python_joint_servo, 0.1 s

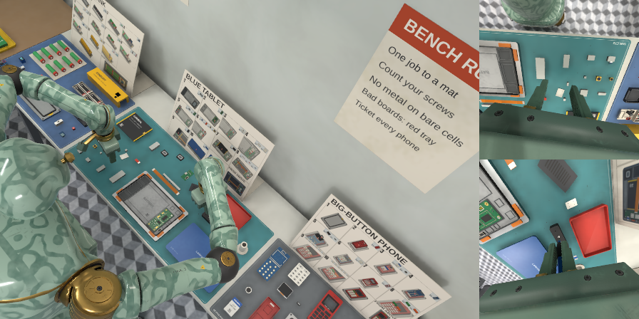R joints 81 29 -81 87 114 -123 -159, 523 -175 71, -4 -17 -98, 98 -21 -1, 11. L joints 85 52 -89 123 110 -104 93, 406 210 85, 0 0 -100, 18 98 0, 43. Torso joints 293. Base. Camera 57 -499 1282, 48 27 -84, 68 -72 15
right.servo_j([1.417, 0.502, -1.410, 1.522, 1.983, -2.145, -2.767])
right.gripper.move(0.011)
left.servo_j([1.479, 0.915, -1.546, 2.140, 1.924, -1.823, 1.621])
left.gripper.move(0.043)
torso.move(0.293)
base.move(0.000, 0.000, 0.000)

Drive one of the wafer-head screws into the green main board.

right.servo_j([1.419, 0.502, -1.411, 1.523, 1.986, -2.147, -2.764])
right.gripper.move(0.000)
